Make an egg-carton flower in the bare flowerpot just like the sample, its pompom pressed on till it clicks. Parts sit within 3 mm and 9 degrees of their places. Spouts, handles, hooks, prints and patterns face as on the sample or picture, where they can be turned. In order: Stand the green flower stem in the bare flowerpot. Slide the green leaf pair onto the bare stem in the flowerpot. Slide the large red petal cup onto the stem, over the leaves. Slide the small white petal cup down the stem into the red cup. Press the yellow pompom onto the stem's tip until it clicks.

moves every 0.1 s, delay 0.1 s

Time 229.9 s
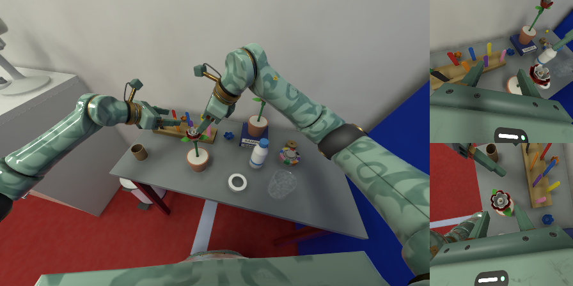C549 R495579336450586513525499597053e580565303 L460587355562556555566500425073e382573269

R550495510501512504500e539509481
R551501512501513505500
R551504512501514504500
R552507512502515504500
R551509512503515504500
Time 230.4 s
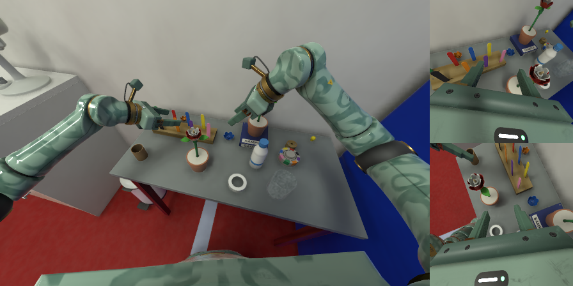C550 R522580343449581529549500587053e601570290 L460587355562556555566500425073e382573269

R551511512503515504500e529512468
R550513512502515504500e525512467
R550515512503515503500e523510467
R550516512503515503500
R549518511503515503500
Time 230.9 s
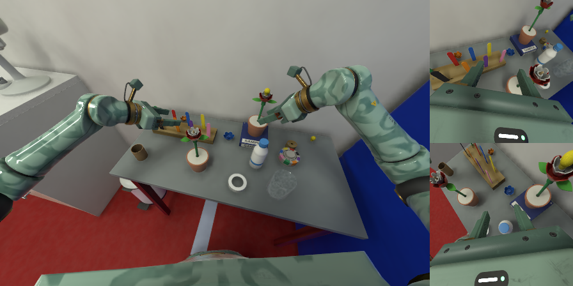C549 R548587348453576545569500572053e616576271 L460587355562556555566500425073e382573269

R548520511504515503500 L500499500
R548522511504515503500
R548523512504515502500e505512472
R547524511504515502500
R547526511504516502500
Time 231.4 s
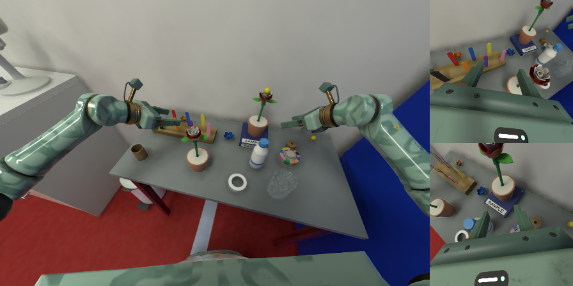C549 R577600355466569564588500547053e620581255 L460587355562556555566500425073e382573269

R547527510505516502500
R546527510505515501500
R545528510504515501500
R544530510504515501500
R544531509505515501500e483520495
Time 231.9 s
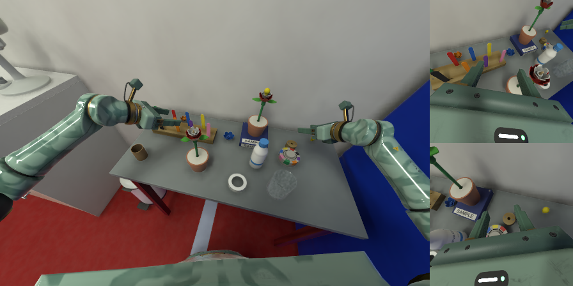C549 R600613360482563576597500523053e617589248 L460587355562556555566500425073e382573269

R544532509505515501500e481520499
R542531509504515500500e482517503
R539530508504514500500e482515507
R532526507504512500500
R522520505503509500500
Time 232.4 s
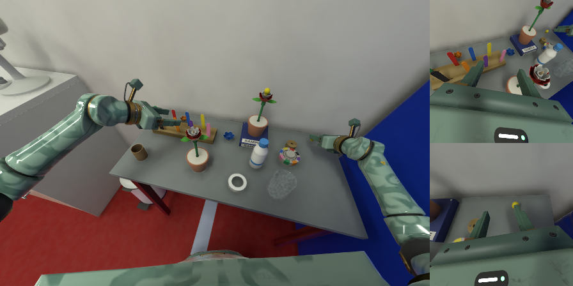C550 R624630365502556583600500497053e608597249 L460587355562556555566500425073e382573269

R512512503501505500500
R504504502
hold
hold
hold
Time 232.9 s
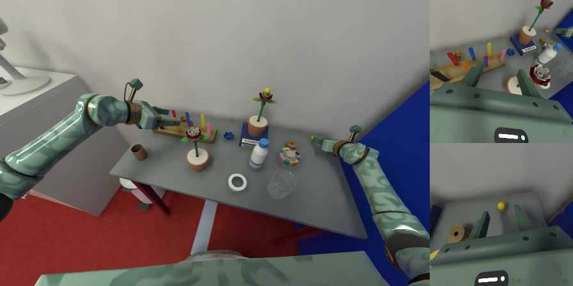C549 R629634366508554583600500491053e606598251 L460587355562556555566500425073e382573269

hold
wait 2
R500500501
hold
R499499500
hold
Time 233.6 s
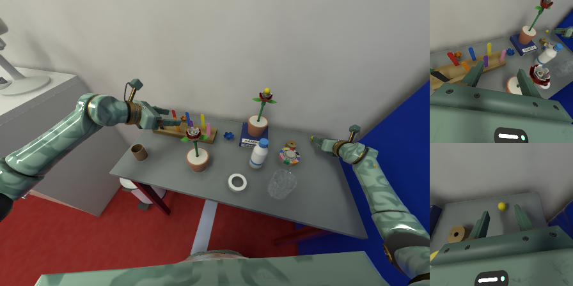C549 R629634366508555583600500491053e606598251 L460587355562556555566500425073e382573269

R500500500500500500488
R501504507
R501508515
R502513521
R502516523
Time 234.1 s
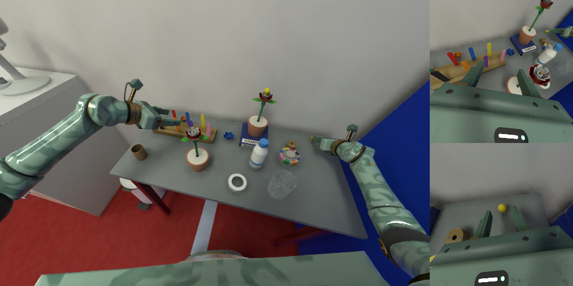C549 R629638372508555583600500491041e604597258 L460587355562556555566500425073e382573269

R501516518
R501514510
R501508504
hold
hold
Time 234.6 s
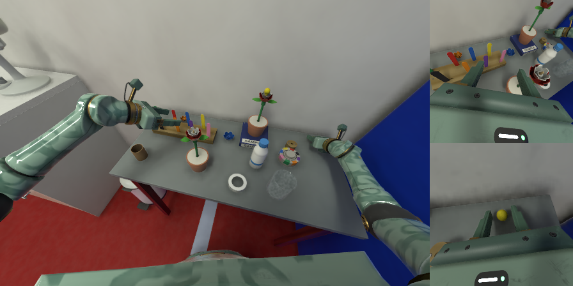C549 R630644378508555583600500491041e601595267 L460587355562556555566500425073e382573269

hold
R500499499500500500468
hold
R500500500
hold
hold
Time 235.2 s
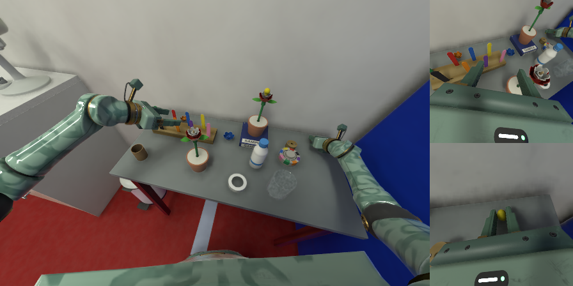C549 R630643378508554583600500491017e601595267 L460587355562556555566500425073e382573269

hold
hold
R500499499
R499494499500500500504
R497485499500499500500
R487476499500496500500
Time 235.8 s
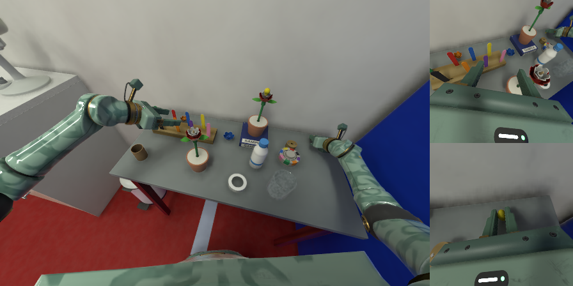C550 R629641377508555583600500491017e602595265 L460587355562556555566500425073e382573269

R472469498500492500500
R459468497501488500500
R452469496501486500500
R450471495500486500500
R449472495500485500500
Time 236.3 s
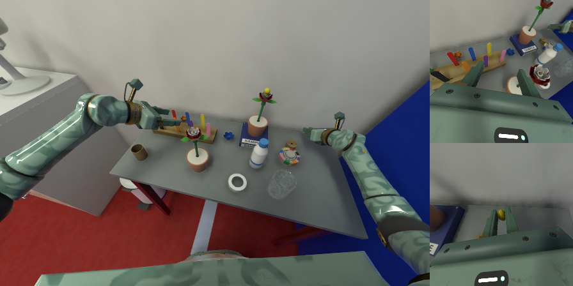C549 R607624376491554583599499512017e607595258 L460587355562556555566500425073e382573269

R448473494500485501500e504497499
R448473492500485501500e503498501
R448474490500485500500e504496502
R448475489500485500500e503494505
R448475488500485500500e502494507
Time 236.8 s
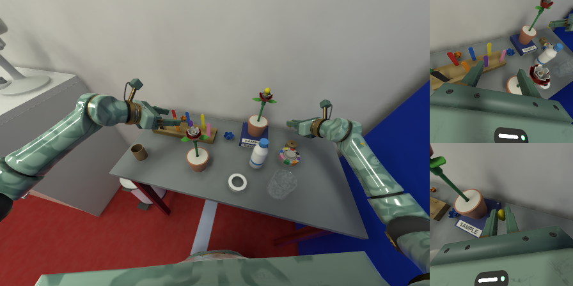C549 R579610371468555578593500538017e609593259 L460587355562556555566500425073e382573269

R448476486500484500500e501495509
R448476485501484500500
R448477484500485500500
R448478483500485501500
R448479482500484501500
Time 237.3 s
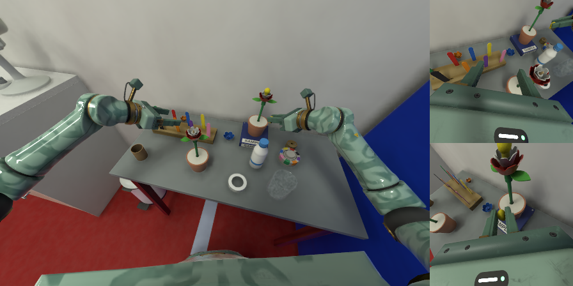C549 R551598363448555566579500562017e608590265 L460586355562556555566500425073e382573269

R449480480500484500500
R449480479500485500500
R449481478500485500500e485499518
R449481477500485500500
R450482476500486500500
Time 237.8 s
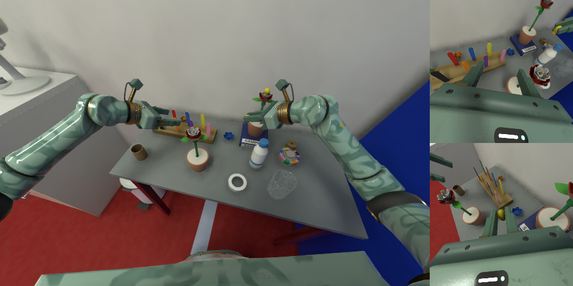C549 R520587350431555547556500583017e602588275 L460587355562556555566500425073e382573269

R451483475500486500500
R453485474500486501500
R454486474500486501500
R461488478500488500500
R473492484500491500500e483499512
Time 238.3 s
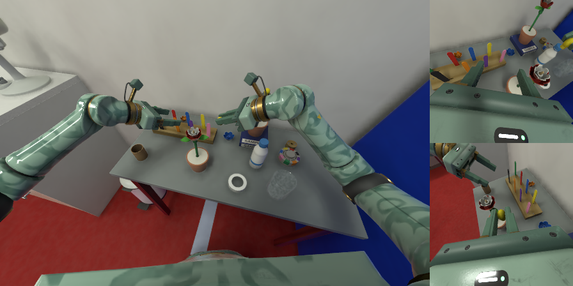C549 R498580339422555531536500593017e591586286 L460587355562556555566500425073e382573269

R484495490500495500500e488501506
R494497495500498500500
R499499498
hold
R500500500
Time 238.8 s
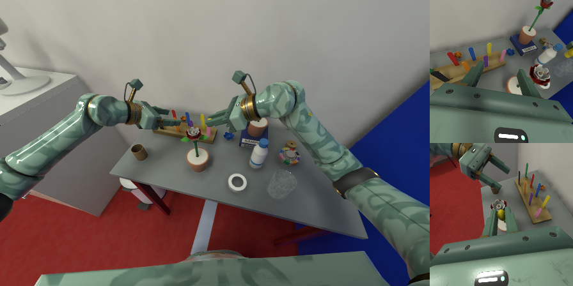C549 R493579336421555527532500595017e588586287 L460587355562556555566500425073e382573269

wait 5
R501500499
hold
hold
R500499500
R499499500
R492501500
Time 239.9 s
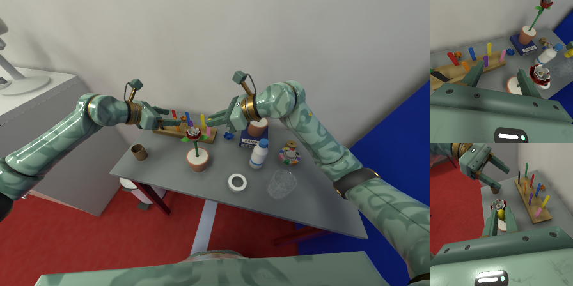C549 R493579336421555527532500595017e588586288 L460587355562556555566500425073e382573269

R485503501
R476504502
R471505503
R474508502
R482510501
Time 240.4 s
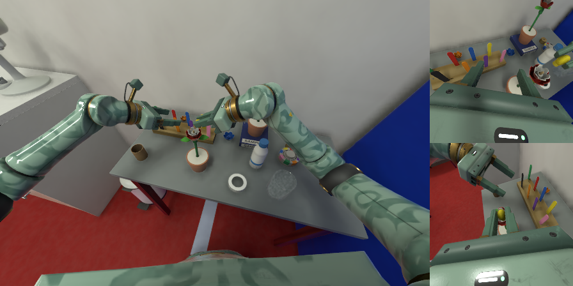C550 R481582337421555527532500595017e578587291 L460587355562556555566500425073e382573269

R491509501
R498508500
R501508499
R501507500
R500504500
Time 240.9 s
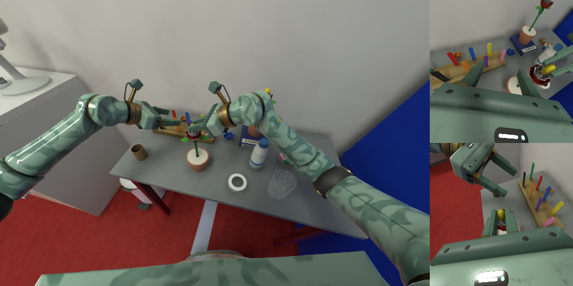C549 R479587338421555527532499595017e577589289 L460587355562556555566500425073e382573269

hold
hold
hold
hold
R500503500
R500507500
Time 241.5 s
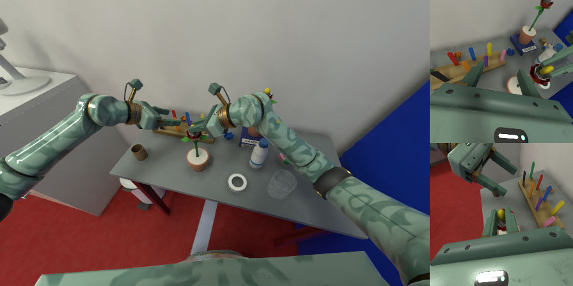C549 R478588338421554527532499595017e577590289 L460587355562556555566500425073e382573269

R500507499
R500509499
hold
hold
hold
R500504501
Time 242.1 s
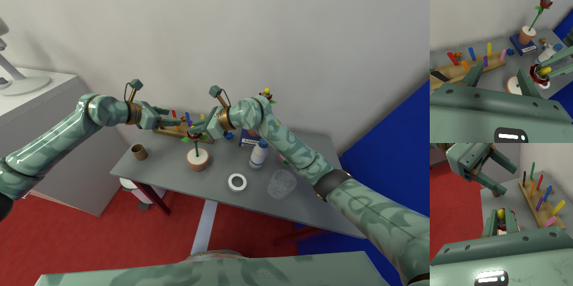C549 R478589338420553527532499595017e577591288 L460587355562556555566500425073e382573269

R500500501
R500497501
R500493500
hold
R501497499
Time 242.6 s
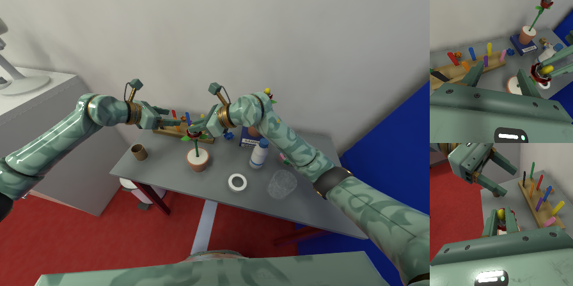C549 R478587338420554527532500595017e577589290 L460587355562556555566500425073e382573269

hold
hold
R500503500
R500506500
R501505499
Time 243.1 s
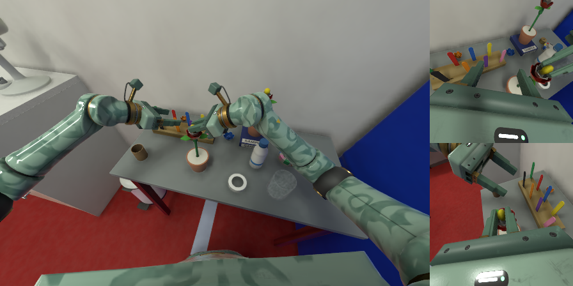C549 R478588338420554527532500595017e577590289 L460587355562556555566500425073e382573269

Re498503498
hold
hold
R500500500500500499522
hold
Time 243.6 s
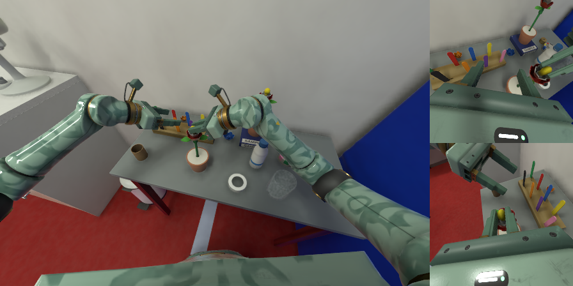C549 R478589337420554527532500595034e576591288 L460587355562556555566500425073e382573269

R500499500500500500500
hold
hold
hold
R502499499
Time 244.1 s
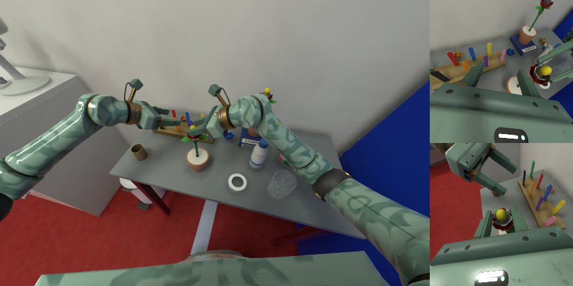C549 R478588338420554527532500595039e576591288 L460587355562556555566500425073e382573269

R508494496
R516489494
R525482491
R532476489
R534473487
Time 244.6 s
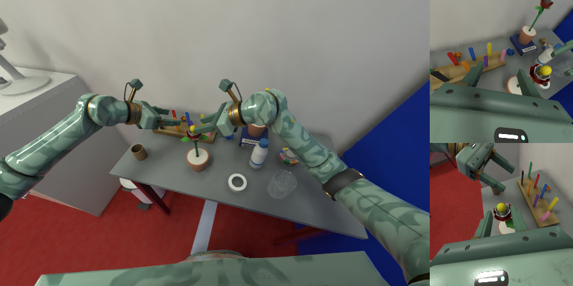C549 R491579333420554527532500595039e585588287 L460587355562556555566500425073e382573269

R533473488
R526478490
R517485493
R508492497
hold
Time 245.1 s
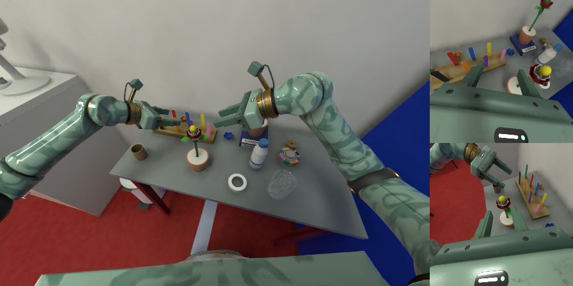C549 R501571330420554527532500595039e595583286 L460587355562556555566500425073e382573269

hold
hold
hold
hold
hold
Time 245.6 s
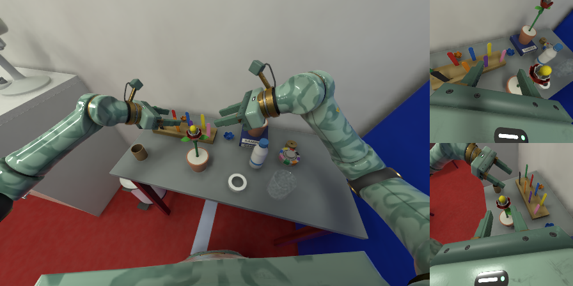C549 R501571330420554527532500595039e595582286 L460587355562556555566500425073e382573269

hold
hold
hold
hold
hold
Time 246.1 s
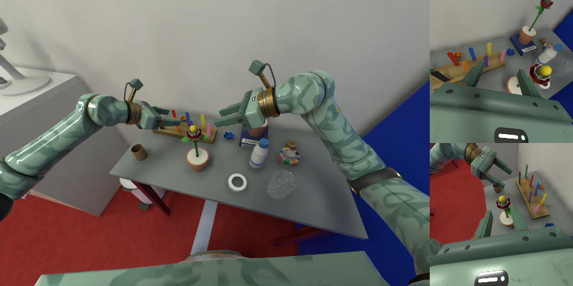C549 R501571330420554527532500595039e595582286 L460587355562556555566500425073e382573269

done
